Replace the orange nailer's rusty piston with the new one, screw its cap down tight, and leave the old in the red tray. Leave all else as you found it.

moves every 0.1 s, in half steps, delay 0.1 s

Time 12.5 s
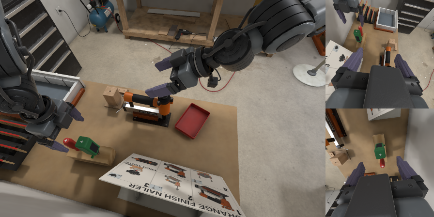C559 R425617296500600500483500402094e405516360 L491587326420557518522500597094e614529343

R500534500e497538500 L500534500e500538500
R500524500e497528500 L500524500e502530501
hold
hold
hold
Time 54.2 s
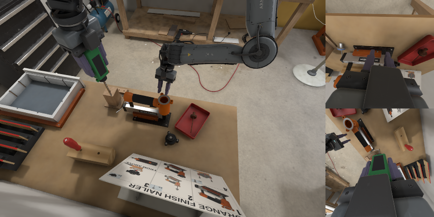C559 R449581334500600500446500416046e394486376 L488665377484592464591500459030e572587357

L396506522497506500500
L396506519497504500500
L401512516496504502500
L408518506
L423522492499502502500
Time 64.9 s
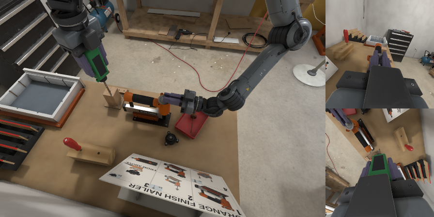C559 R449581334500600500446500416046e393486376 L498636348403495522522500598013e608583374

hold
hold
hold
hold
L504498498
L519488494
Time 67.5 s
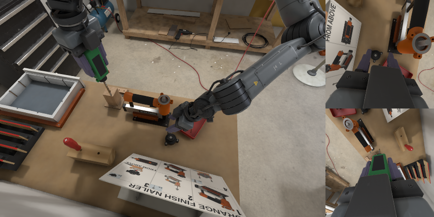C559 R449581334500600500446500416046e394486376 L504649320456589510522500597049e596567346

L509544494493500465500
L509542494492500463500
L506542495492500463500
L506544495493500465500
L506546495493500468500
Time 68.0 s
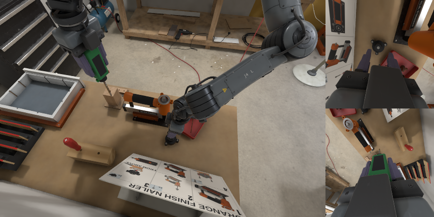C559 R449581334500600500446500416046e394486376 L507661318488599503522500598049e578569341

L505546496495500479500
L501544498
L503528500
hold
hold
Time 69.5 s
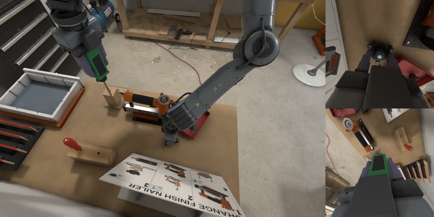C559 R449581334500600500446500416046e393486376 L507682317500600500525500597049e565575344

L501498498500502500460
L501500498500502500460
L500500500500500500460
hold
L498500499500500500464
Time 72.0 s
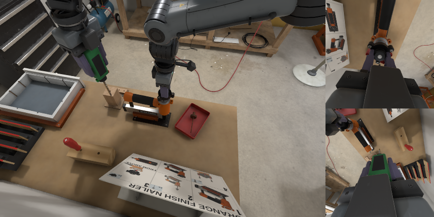C559 R449581334500600500446500416046e394486376 L499628347501600500522500597033e561529324

hold
hold
L500510500
L499522502
L499524502
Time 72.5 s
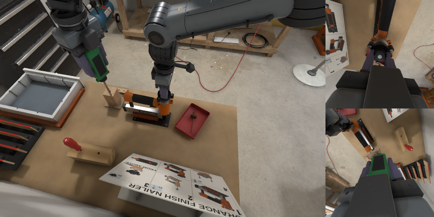C559 R449581334500600500446500416046e393486376 L499631347501600500523500597033e561530324

L497520500
L498516499
L500516500
L500516500
L500514500
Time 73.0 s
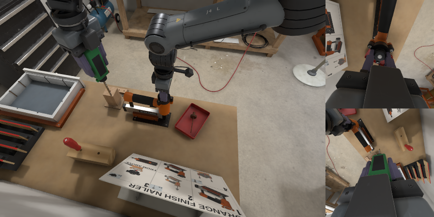C559 R449581334500600500446500416046e393486376 L499636347501600500523500597033e560534325

L500508500
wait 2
L500504500500500500540
L500504500499500502540
L500504500499500502540
L500504500500500500540
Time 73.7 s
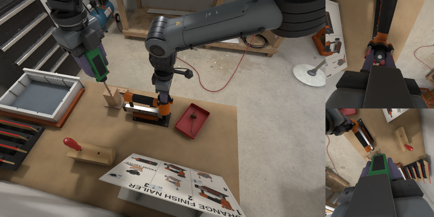C559 R449581334500600500446500416046e393486376 L499636347500600500523500597033e560534325

L500504500500500500540
L500502500500500500540
L501502506502500501529
hold
hold
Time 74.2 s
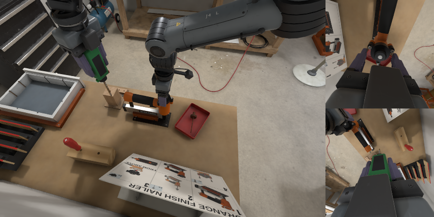C559 R449581334500600500446500416046e393486376 L499637348500600500522500597074e561535325

L500500497
L501486498
L501458498
R510500503500498500500 L507448497501500508500
R530504506500492500500 L521458495505500523500
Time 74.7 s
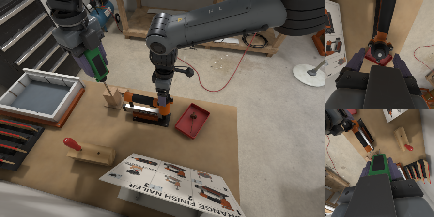C559 R450581335500600500446500416046e394486375 L499629347497600501523500597084e565531324

R557510513500486500500 L533472494507500535500e637488518
R576512517500480500500 L535482493508500537500e648500534
R585514518500478500500 L532486493509500539500e643510550
R588516521500476500500 L531486495509500539500
R591516520500476500500 L533484494509500539500
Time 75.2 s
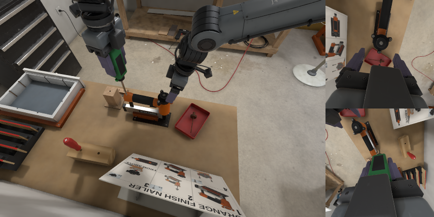C559 R468585338500600500460500408046e408487366 L507624346467594508523500597084e602531334

R588516521500478500500e574502469 L533484494509500539500
R582520516500482500500e573506473 L533484491508500537500
R570526505500486500500e567516474 L533482491507500539500
R554530499e552522478 L535482493507498539500
R534532497e535522485 L535482493508498537500
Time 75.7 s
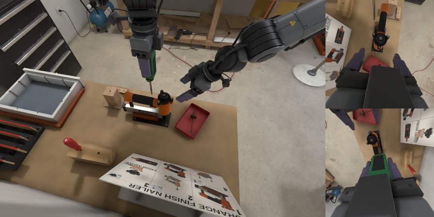C559 R490591342500600500477500403046e426491358 L517619343436576515523500597084e627532355

R515524496e516516492 L529486494509500533500
R504510498500498500500e505506496 L522488496506500526500
L512492496503500517500
R500498500500500500500 L506498499
hold
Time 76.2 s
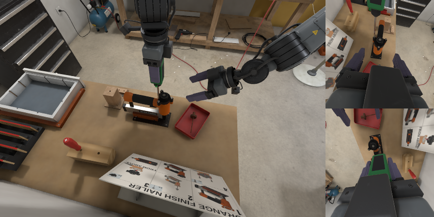C559 R493596341500600500478500403046e429493357 L523616342420558518522500597084e633532363

hold
hold
R498508499
R497520500
R499522502
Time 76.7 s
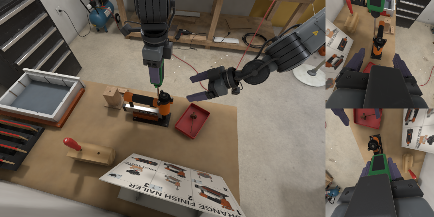C559 R493599341500600500477500403046e429495356 L523616342420558518522500597084e633532363

R500518500
R501516498
R500516500
R500516500
hold
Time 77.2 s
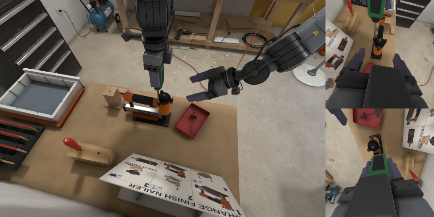C559 R493601341500600501477501403046e430497356 L523616342420558518522500597084e633532362

hold
R499516502
hold
R499516502
hold
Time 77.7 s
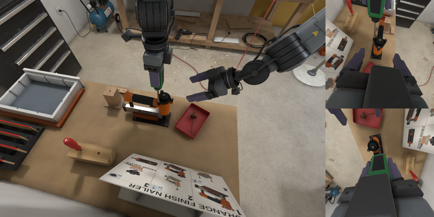C559 R493601341500600501477501403046e430497356 L523616342420558518522500597084e633532362

R499516502
hold
R499516502
hold
R499516502
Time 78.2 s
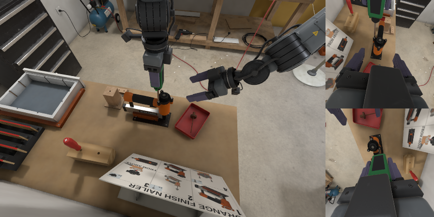C559 R493601341500600501477501403046e430497355 L523616342420558518522500597084e633532362

hold
R499516502
hold
hold
R499516502
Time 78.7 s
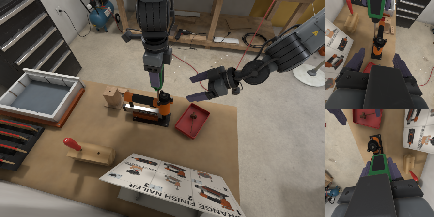C559 R493601341500600501477501403046e430497355 L523616342420558518522500597084e633532362

hold
hold
R500516500
hold
R499516502
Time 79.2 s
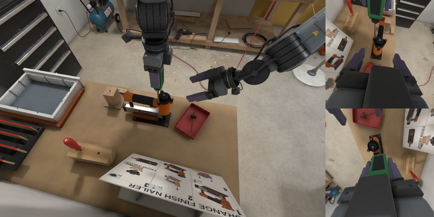C559 R493602341499600501477501403046e430497355 L523616342420558518522500597084e633532362

hold
hold
hold
hold
hold
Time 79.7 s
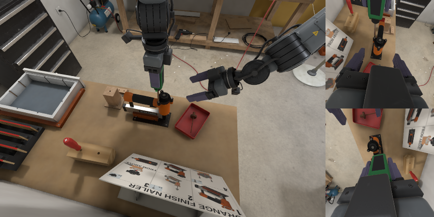C559 R493602341500600501478501402046e430497355 L523616342420558518522500597084e633532362

R500514500
hold
hold
hold
hold
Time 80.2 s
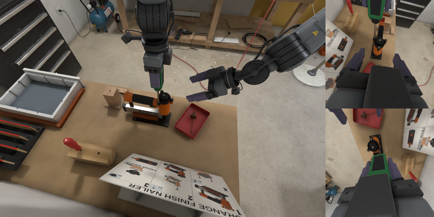C559 R493602341500600501480501402046e430497355 L523616342420558518522500597084e633532362

R499506502498502499500
R499498502498500499500
R500490500498498499500
R500480500
R501462498
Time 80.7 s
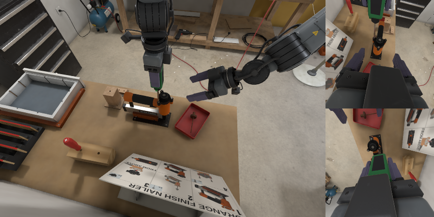C559 R493599341500600500481500402046e429496356 L523616342420558518522500597084e633532363

R500456503500504500500e499468512
R504462522500506500500
R509476546500504500500
R513488558
R514498556
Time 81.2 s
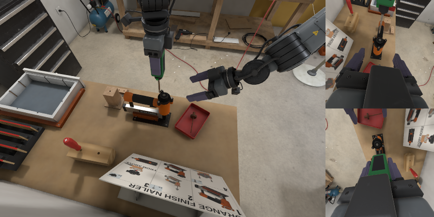C559 R495592350500600499478500403046e428491358 L523616342420558518522500597084e633532363

R508512540
R505522521
R501516508
hold
R500500500
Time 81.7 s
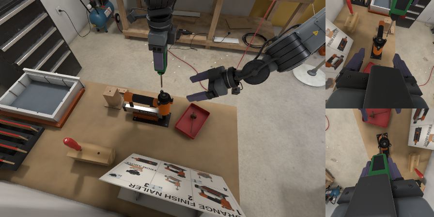C559 R496596356500600500478500403046e430493357 L523616342420558518522500597084e633532363

hold
R500500500
R500510500
R500520500
R500522500
R501518498e510506497
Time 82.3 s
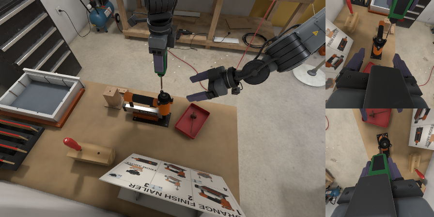C559 R496600356500600500478500403046e430496356 L523616342420558518522500597084e633532363

R500518500
R500516500
R500518500
hold
hold
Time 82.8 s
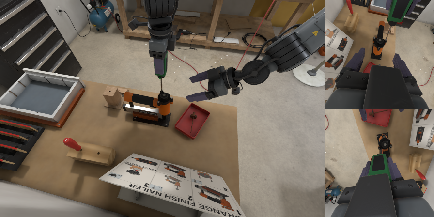C559 R496601355500600501478501403046e432496355 L523616342420558518522500597084e633532362

hold
hold
hold
R499518502
hold
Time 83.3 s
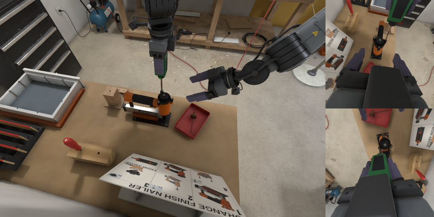C559 R496601355500600501478501403046e431496355 L523616342420558518522500597084e633532362

hold
R502518501
hold
hold
R499516502
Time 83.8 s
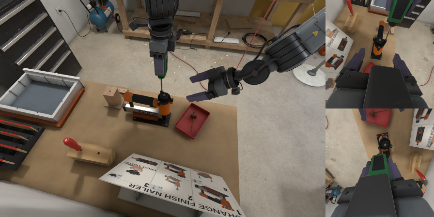C559 R496601355499600501478501403046e432496355 L523616342420558518522500597084e633532362

hold
hold
R500518500
hold
hold
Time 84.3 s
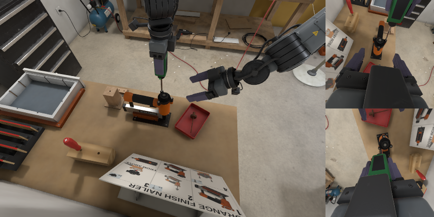C559 R496601355500600501478501403046e432497355 L523616342420558518522500597084e633532362

hold
hold
hold
hold
hold
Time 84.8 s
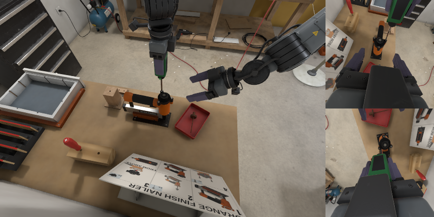C559 R496602355500600501478501403046e432497355 L523616342420558518522500597084e633532362

R499516502
hold
hold
R502516501
hold
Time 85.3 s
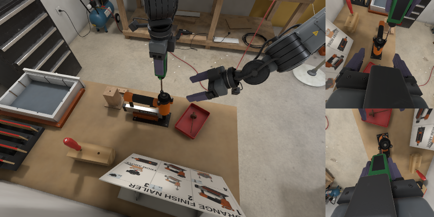C559 R496602355500600501478501403046e432497355 L523616342420558518522500597084e633532362

hold
hold
hold
hold
R500508500498504499500
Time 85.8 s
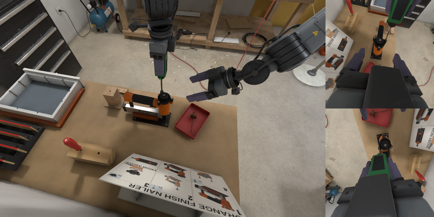C559 R496602356500600501480501402046e432497355 L523616342420558518522500597084e633532362

R500500500498500499500
R500492500498498499500
R500480500498498499500
R501462498500500500500
R502456497500504500500
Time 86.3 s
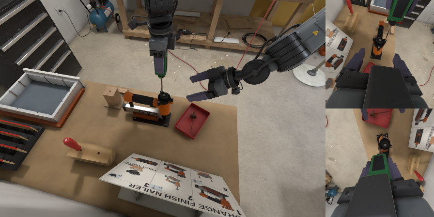C559 R496597355500600500480500402046e431494356 L523616342420558518522500597084e633532363

R517464483500506500500
R534476470
R545488461500502500500e544492500
R545498461
R530512472
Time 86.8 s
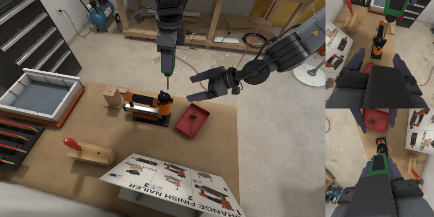C559 R506593347500600500478500403046e438492356 L523616342420558518522500597084e633532363

R516522484
R506516495
hold
R500500500
hold
hold
